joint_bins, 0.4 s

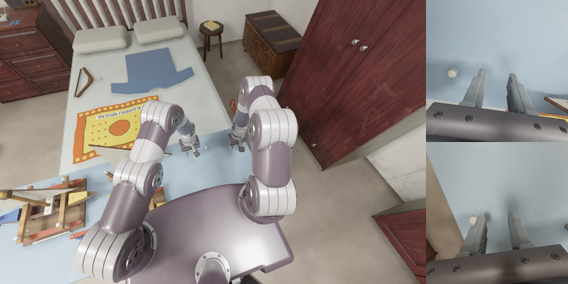R joints 15 49 41 80 2 10 -18, 407 -283 55, 0 1 -100, -1 100 1, 36. L joints -31 81 -13 92 -1 22 32, 444 -41 66, -1 1 -100, -1 100 1, 36. Torso joints 831. Base. Head -18 60. Camera 7 -23 910, 47 -15 -87, -31 -95 0

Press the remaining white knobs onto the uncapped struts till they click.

149 145 118 108 128 141 107 98 109 171 117 44 128 180 147 97 128 128 128 128 128 128
